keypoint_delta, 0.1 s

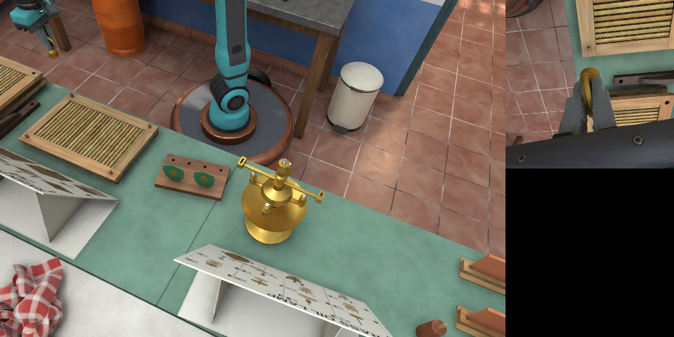R -536 654 869, -1 100 0, -27 0 -96, 8. Camera 890, 6 81 58, 100 -8 0

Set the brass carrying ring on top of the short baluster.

R547453468501500492506501507
